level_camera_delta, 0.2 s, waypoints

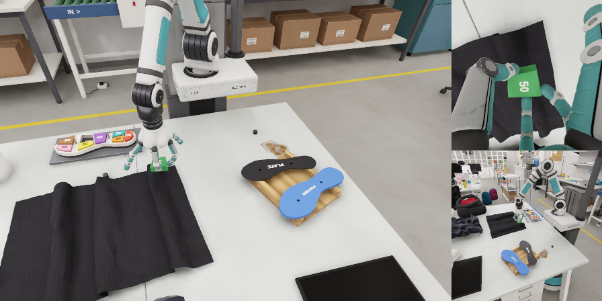R -211 651 688, 0 100 0, 65 -1 -76, 47, tips 0 -31 147, 103 -34 137, 18 25 146, -19 26 146, -103 -33 136. Base. Camera 765, 1 66 75, 100 -2 0

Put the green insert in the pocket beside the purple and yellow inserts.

R438500535501529501486t500503499i500500500m499498499r501497499l500500500 B500500500
